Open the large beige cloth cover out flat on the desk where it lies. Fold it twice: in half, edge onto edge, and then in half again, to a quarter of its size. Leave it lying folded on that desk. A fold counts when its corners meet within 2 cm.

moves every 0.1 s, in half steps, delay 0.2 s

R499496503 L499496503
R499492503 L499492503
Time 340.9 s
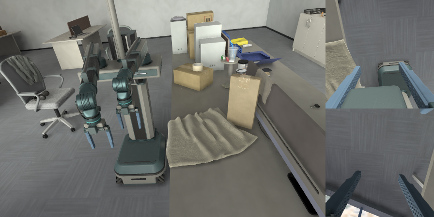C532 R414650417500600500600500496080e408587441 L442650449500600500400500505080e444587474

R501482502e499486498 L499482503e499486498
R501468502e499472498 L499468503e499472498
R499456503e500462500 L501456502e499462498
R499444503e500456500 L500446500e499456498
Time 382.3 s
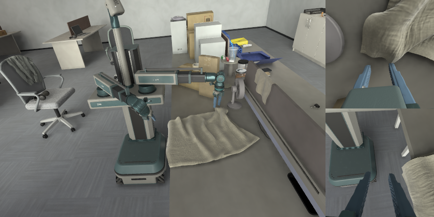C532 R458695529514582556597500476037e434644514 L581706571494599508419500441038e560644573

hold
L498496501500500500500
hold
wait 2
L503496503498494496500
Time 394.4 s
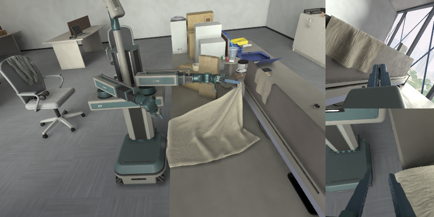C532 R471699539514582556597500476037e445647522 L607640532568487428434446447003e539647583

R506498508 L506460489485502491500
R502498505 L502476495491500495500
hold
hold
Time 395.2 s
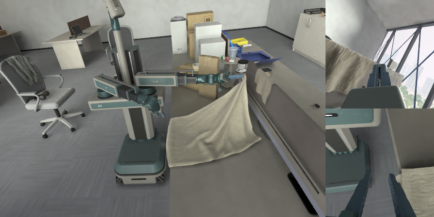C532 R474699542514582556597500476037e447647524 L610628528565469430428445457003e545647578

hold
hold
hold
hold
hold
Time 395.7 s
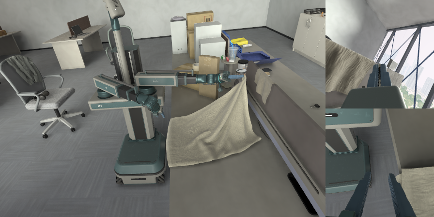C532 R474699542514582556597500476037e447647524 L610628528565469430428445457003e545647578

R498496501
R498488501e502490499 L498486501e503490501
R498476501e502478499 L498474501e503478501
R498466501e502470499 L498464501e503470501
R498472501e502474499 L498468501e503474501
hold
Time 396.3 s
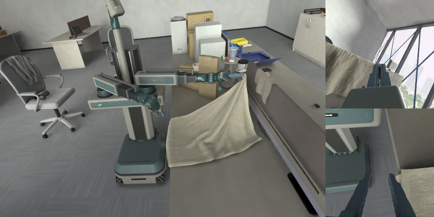C532 R474696542514582556597500476037e447645524 L610625528565469430428445457003e545645578

R498496501
hold
hold
hold
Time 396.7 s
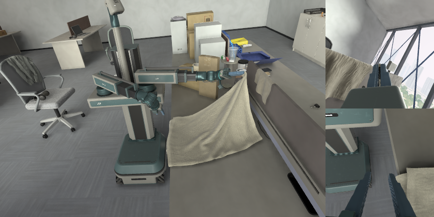C532 R474693542514582556597500476037e447642524 L610623528565469430428445457003e545642578

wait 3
R503500501495490493500
R510502502492480486500 L499494503
R515504504489468479500 L501494502
R518504505485458471500 L503494501
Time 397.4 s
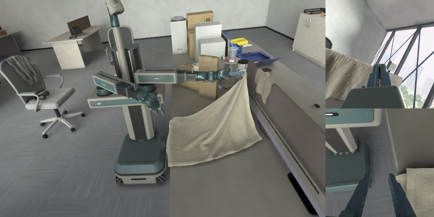C532 R474694542514582555598498478037e447642525 L610623528565469430428445457003e545642578

R520506506483452470500 L504494500
R520506506483452470500 L503494501498502501500
R521506504483452470500 L503494503
R520504506483452470500 L503494501
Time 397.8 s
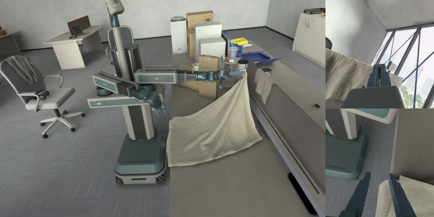C532 R478695543514585551597478509037e450642528 L611623528565469430428445458003e546642578

R520504506483452472500 L503494501
R519504505482452473500 L503492501497500499500
R519504505482450475500 L503492501
R520504506482450475500 L503494501
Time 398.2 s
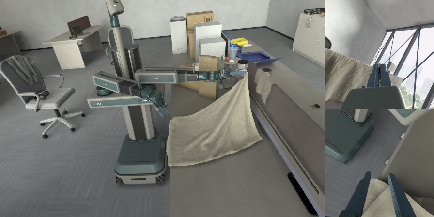C532 R483697544516587546581462545037e454642531 L612623528564468430428445459003e547642578

R522504506482450475500 L503496501
R520504506481450476500 L503494503498500501500
R519504505481450478500 L503494503
R519504505481448478500 L503494501
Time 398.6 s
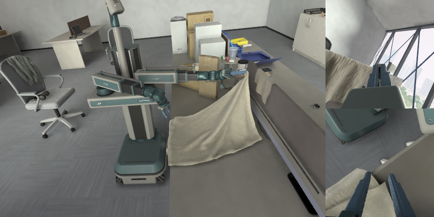C532 R488698545516590540549457576037e457642535 L613622528564468430428444459003e548642578

R520504506482448479500 L503494501
R520502506482450479500 L503494501
R519502505483452481500 L503494501498502501500
R517502504485458485500 L503494501
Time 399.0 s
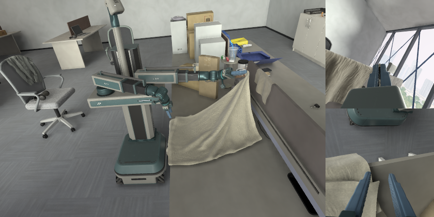C532 R493700546517592535510464593037e461642539 L614622528564468431428444459003e549642578

R512500503488468488500 L503494501
R508500503492476491500
hold
R501498502499496498500
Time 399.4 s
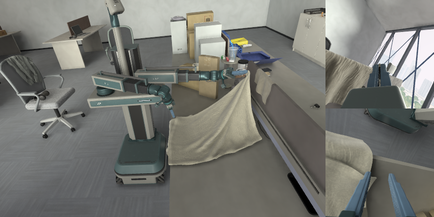C532 R496701547518594530479474594037e464642542 L615622528564467430428443460003e550642578

R498498501
hold
hold
R500502500495498502500
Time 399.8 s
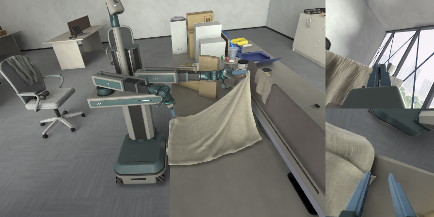C532 R497701547518594529470477593037e464642542 L615622528564467430428443460003e550642578

R504506500489496505500
R509510500481494506500
R510510498475492509500
R513510499474490509500
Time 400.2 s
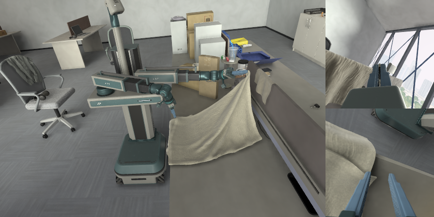C532 R498702547516595525469480593037e466642544 L615622528564467430428443460003e550642578

R513506499474490509500
R510502498475490509500
R508500499480490509500
R508498499484492507500
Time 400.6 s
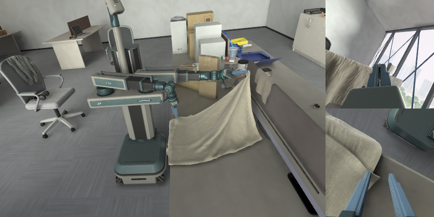C532 R501704547508600505463498593037e472642553 L615622528564467430428443460003e550642578

R504498500489496505500
R501496502495498502500
hold
hold
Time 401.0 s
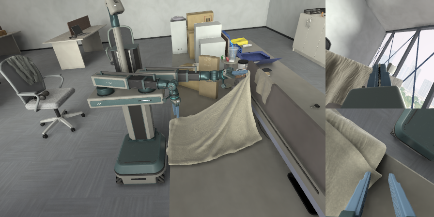C532 R502705546503600495458506591037e477642559 L615622528564467430428443460003e550642578

hold
R500502500 L498498501
R500512500e502516499 L498510501e502516499
R497522499e502526499 L498520501e502526499
R497522499e500526500 L498520501e502526499
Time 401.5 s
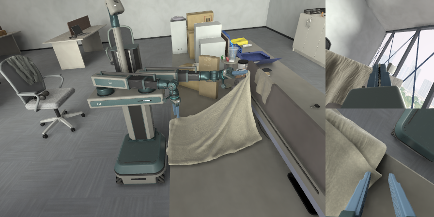C532 R503705547503600495458506590037e477642559 L615623528564467430428443460003e550642578

R498512501e503514501 L498508501e502514499
Re503504501 Le502504499
hold
hold
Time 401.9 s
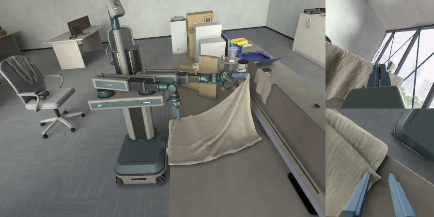C532 R503709546503600495458506590037e477646559 L615626528564467430428443460003e550646578

hold
hold
L498496501
L498498501
R498500501
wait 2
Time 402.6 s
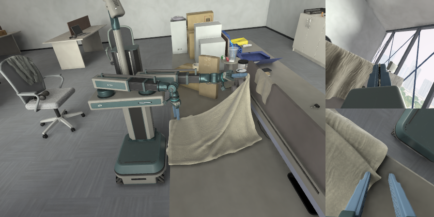C532 R503709546503600495458506590037e477646559 L615627528564468430428443460003e550646578

hold
R498500501
hold
R498502501 L497498499
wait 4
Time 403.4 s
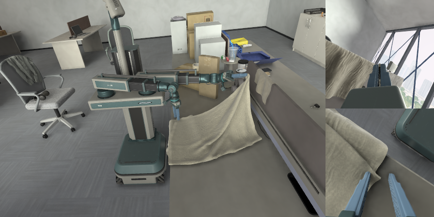C532 R503710546503600494458506590038e477647559 L615627528564467430428443460003e550647578

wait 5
R498498501501500502485
R499498498
R500498496503500501478
R501498493
R503498492502500499472
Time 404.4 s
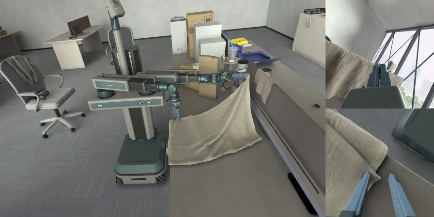C532 R503710546503600494458507590037e477647559 L615627528564467430428443460003e550647578

R502498495
R501498497503500501495
R500500496
R500500496
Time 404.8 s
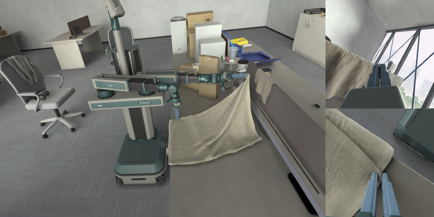C532 R503710544503600494458507590008e478647558 L615627528564467430428443460003e550647578

R501500493
R503500492
R503500492
hold
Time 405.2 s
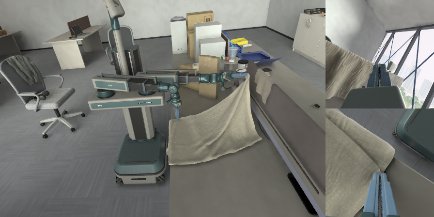C532 R504710544503600495458506590003e479647557 L615627529564467430428443460003e550647578

hold
hold
hold
hold
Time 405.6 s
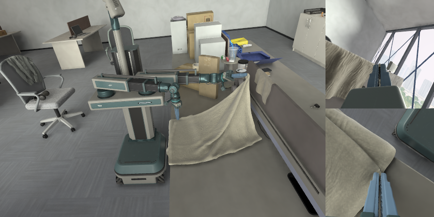C532 R504710544502600495458506591003e479647556 L615627528564467430428443460003e550647578

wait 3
R502498484497502493500 L502500490499500503500
R500496476494502485500 L504502479498502505500
R496492471491504475500 L503504466495504509500
R493486470491506469500 L500506461496506511500
R491480469489506465500 L500506461497506512500
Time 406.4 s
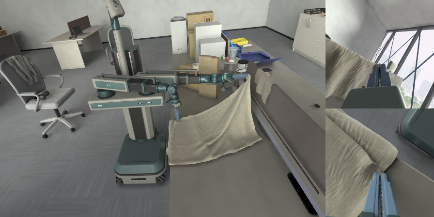C532 R504709541509599492459511591003e476647556 L616628526564468430429441462003e551647576

R490474472489504465500 L502506460495506513500
R488470473489504465500 L502506460495506513500
R490464472491506465500 L500508461495506513500
R490460472491506465500 L500508461495506513500
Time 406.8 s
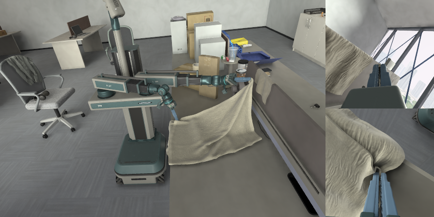C532 R502706534533593484468527591003e461647556 L616630517564472429434433467003e552647570

R491456469489506465500 L502508460497504512500
R489454459489506465500 L502508455495506513500
R485450446488508468500 L501508454496506515500
R482448429488510468500 L502510449496506515500
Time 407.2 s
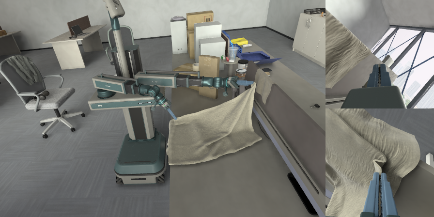C532 R501697528555580476480540590003e446647555 L617632507564476427439426472003e553647563

R481446417487512471500 L502508449494506516500
R480448409486514473500 L503510446494506516500
R479446407489514474500 L501510447496508517500
R480446409489514474500 L502510449496508517500
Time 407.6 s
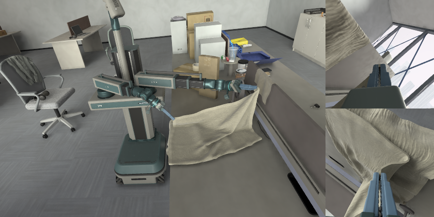C532 R497687511569563465498550587003e435647550 L618635496563480425447418478003e555647555

R481446408489514474500 L502508449496506515500
R481448408488512477500 L501508447496506515500
R482452405489512479500 L501510447494506516500
R484458404490514482500 L501510447494506516500
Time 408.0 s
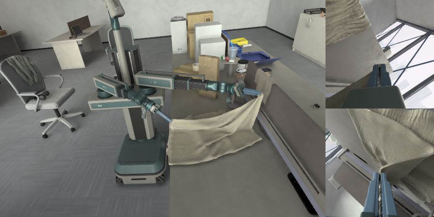C532 R494678494575549455514555583003e429647539 L619638486561485422455412482003e558647546

R486462403489514485500 L500510445494506516500
R488464403490514487500 L500510445496504517500
R488464403490512487500 L498510446496504517500
R487466410491512489500 L499508452496506515500
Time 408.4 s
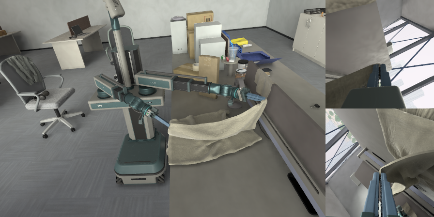C532 R491669472576535445529558576003e428647526 L619641474559489420466407488003e561647537

R487468421491510489500 L499506457496506515500
R491474440492508492500 L501504467497504512500
R492480458495506493500 L498502477499502507500
R496486480 L498498490
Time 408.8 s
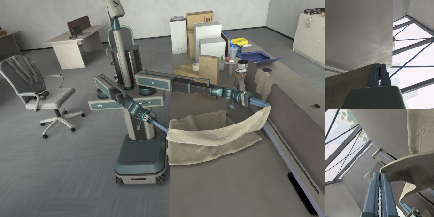C532 R489662451573524436541560569003e428647513 L620644462557493418478403492003e563647528

hold
hold
hold
L498494501
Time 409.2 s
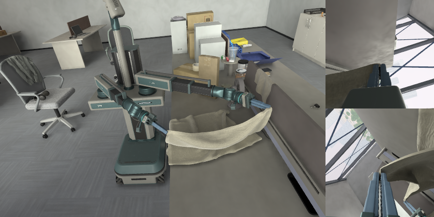C532 R488661446573521435543560567003e429647508 L620644460557494418479402492003e564647525

hold
R499496503
hold
R499494503
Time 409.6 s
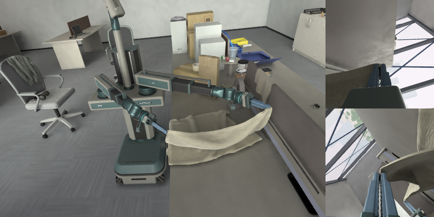C532 R488661446573521435543560567003e429647508 L620644459557494418479402492003e564647525

hold
R499496503
hold
hold
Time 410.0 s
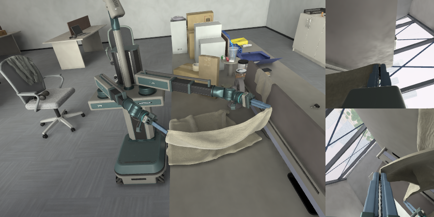C532 R489661447573521435543560567003e429647508 L620644459557494418479402492003e564647525

hold
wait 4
R492494486497502499500 L497498488499500503500
R487494466497506499500 L499502472500500504500
R486494443497508499500 L500506454502498505500
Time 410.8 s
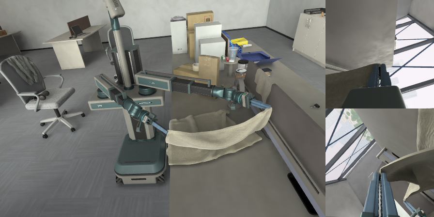C532 R489661447573521435543560567003e429647508 L620644459557494418479402492003e564647525

R485494426497508499500 L500508441501498508500
R483492416496510500500 L499508433501498508500
R483490416496510500500 L500508435503498507500
R486490423496510500500 L498508440503500507500
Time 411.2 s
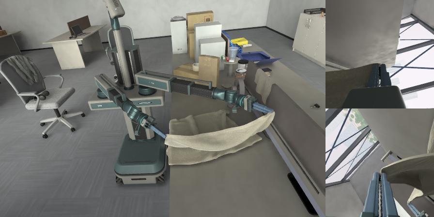C532 R486660435569520431546561564003e429647500 L620646450558497418484402492003e564647517

R487490431496508500500 L499506448501500506500
R488492448497506499500 L500504461501500506500
R491492465497504499500 L499500472
R495492483 L496498486
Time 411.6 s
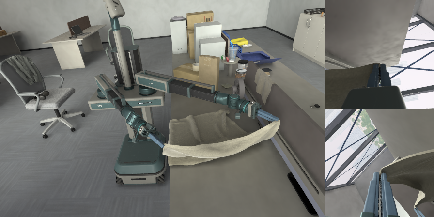C532 R484659418565518426550563559003e431647486 L620649436558502419489401490003e565647504

hold
R497496503500502500500 L499494503500498500500
R497496503
hold
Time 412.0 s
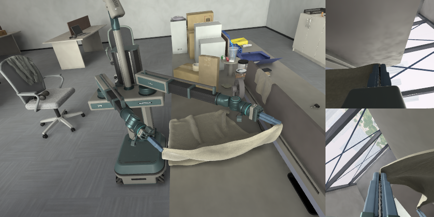C532 R483658412563517425551563558003e431647482 L620650432558503419490401489003e565647500

hold
hold
hold
L500494504
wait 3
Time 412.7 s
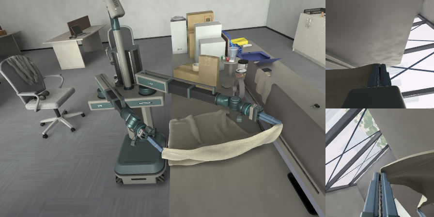C532 R483659413563518424552563558003e431647482 L621649432559503419490401489003e565647500

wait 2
R498502501e499506498 L497502503e503506501
R498514501e499520498 L497514503e503520501
R498530501e500534500 L498528501e502534499
R497542503e500542500 L498542501e502542499
R497552503e500544500 L498552501e502544499
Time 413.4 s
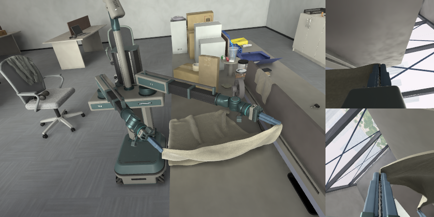C532 R483660412563518424552563558003e431649482 L621651433559503419490401489003e565649500

R499550503e501544497 L499550503e503544501
R498546501e501544497 L499546503e503544501
R498544501e499544498 L499542503e503544501
R498544501e499544498 L498542501e502544499
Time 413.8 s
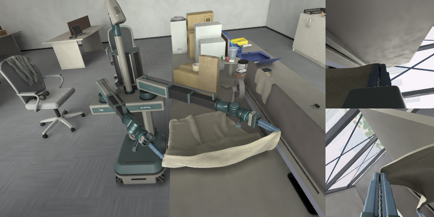C532 R483671413563519424551563558003e431659482 L621662432559504419491401488003e565659500

R499544503e500544500 L498544501e502544499
R499544503e500544500 L498544501e502544499
R499544503e500544500 L497542503e501544502
R498536501e498544501 L497534503e501544502
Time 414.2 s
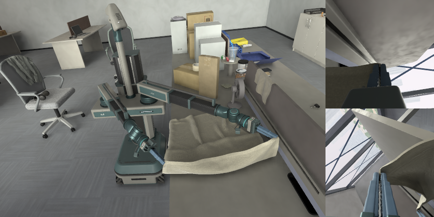C532 R483681412563519425551563558003e431668482 L621672432559504419491401488003e565668500

R496522502e498534501 L499522503e503534501
hold
hold
R499494503
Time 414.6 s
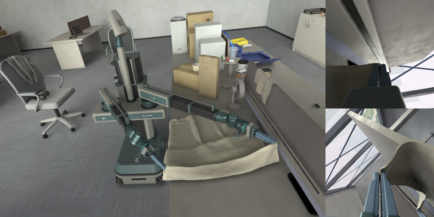C532 R483689412563518424552563558003e431678482 L621680432559503419490401489003e565678500

hold
hold
hold
hold
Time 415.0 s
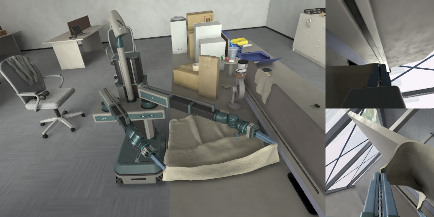C532 R483689413563518424552563558003e431678482 L621680433559503419490401489003e565678500

hold
R497502479503502501500 L496504482502500504500
R495508454503504503500 L496516460506500508500
R496514425506506504500 L494528437510498513500
R495520408509510505500 L495536424512498517500
R495524399510510507500 L496540417512498519500
